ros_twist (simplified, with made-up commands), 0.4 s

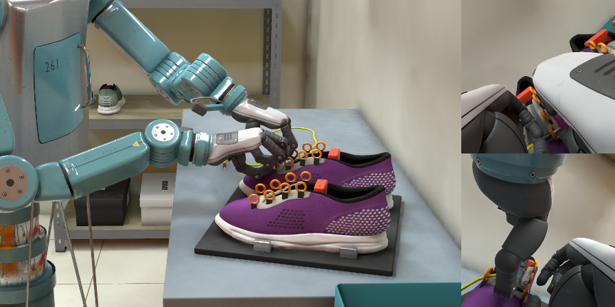R 589 -36 86, 63 39 -67, 75 -7 66, 8, tips 17 31 106, 18 64 108, 6 43 74. L 586 -4 84, 27 -8 -96, -96 -6 -27, 0, tips 17 -36 106, 19 -52 108, 7 -45 62. Base. Camera 839 -1374 555, -23 92 -31, 97 25 1

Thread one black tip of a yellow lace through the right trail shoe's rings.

right_twist: {linear: {x: 0.000, y: 0.000, z: -0.007}, angular: {x: -0.30, y: -0.02, z: -0.17}}
right_gripper: {position: 0.007}
right_thumb: {thumb_x: 0.000, thumb_y: 0.000, thumb_z: 0.000}
right_index: {index_x: 0.000, index_y: 0.000, index_z: 0.000}
right_middle: {middle_x: 0.000, middle_y: 0.000, middle_z: 0.000}
left_twist: {linear: {x: 0.003, y: -0.016, z: -0.006}, angular: {x: -0.24, y: 0.00, z: -0.13}}
left_gripper: {position: 0.000}
left_thumb: {thumb_x: 0.000, thumb_y: 0.000, thumb_z: 0.000}
left_index: {index_x: 0.000, index_y: 0.000, index_z: 0.000}
left_middle: {middle_x: 0.000, middle_y: 0.000, middle_z: 0.000}
cmd_vel: {linear: {x: 0.000, y: 0.000}, angular: {z: 0.000}}
